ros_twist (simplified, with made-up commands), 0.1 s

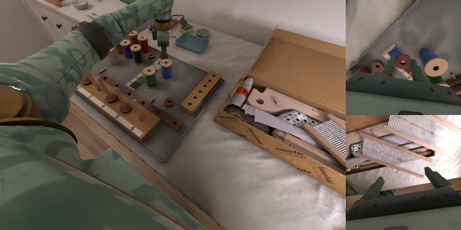R 537 -430 323, 0 0 -100, 0 -100 0, 110. L 645 424 74, 0 2 -100, -80 -61 -1, 40. Base. Head 36 57. Camera 194 41 464, 44 32 -84, 59 -80 0

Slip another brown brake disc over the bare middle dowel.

right_twist: {linear: {x: 0.000, y: 0.000, z: 0.000}, angular: {x: 0.00, y: 0.00, z: 0.00}}
right_gripper: {position: 0.110}
left_twist: {linear: {x: -0.126, y: 0.134, z: 0.065}, angular: {x: 0.03, y: -0.04, z: 0.72}}
left_gripper: {position: 0.031}
cmd_vel: {linear: {x: 0.000, y: 0.000}, angular: {z: 0.00}}
head: {pan: 0.00, tilt: 0.00}
